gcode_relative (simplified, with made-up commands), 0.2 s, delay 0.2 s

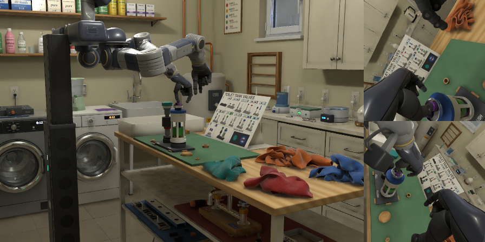R 437 -283 317, 0 0 -100, 71 70 0, 46, tips 15 5 124, 15 89 126, 6 43 74, -10 40 66, -21 39 60. L 458 -101 258, 6 25 -97, -96 27 1, 17, tips 13 -25 124, 15 -69 125, 7 -44 74, -10 -41 66, -22 -39 59. Base. Camera -468 -1840 451, 46 87 -15, 88 -47 0

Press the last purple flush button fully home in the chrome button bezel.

T2 G91 G1 X0.5 Y0.4 Z-0.7 A0.0 B0.0 C0.0 S14.4
T2 M100 (thumb) 1.7 -0.4 -0.6
